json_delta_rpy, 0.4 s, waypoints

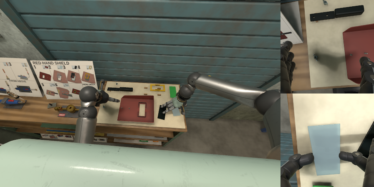R 485 -223 24, -1 2 -100, -19 98 2, 44, tips 0 -33 129, 23 91 138, 0 28 131, -23 94 136. L 464 249 154, 45 2 -89, -15 -98 -10, 126, tips 0 76 145, 23 -74 147, 0 -74 147, -23 -74 147. Base. Head 4 57. Camera 123 4 770, 54 4 -84, 8 -100 0

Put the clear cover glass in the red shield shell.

{"right": {"position": {"x": -0.3, "y": 0.0, "z": 6.1}, "rotation": {"roll": 0.4, "pitch": 0.0, "yaw": 0.0}, "grip": 0.23, "thumb": {"thumb_x": 0.0, "thumb_y": 1.2, "thumb_z": -0.3}, "index": {"index_x": 0.0, "index_y": 2.8, "index_z": -2.1}, "middle": {"middle_x": 0.0, "middle_y": -2.4, "middle_z": -0.8}, "ring": {"ring_x": 0.0, "ring_y": -3.6, "ring_z": 2.6}}, "left": {"position": {"x": 0.0, "y": 0.7, "z": -0.3}, "rotation": {"roll": 0.0, "pitch": -0.1, "yaw": -0.1}}, "base": {"forward": 0.0, "left": -0.1, "turn_left": 0.0}, "head": {"pan": -0.1, "tilt": 0.0}}
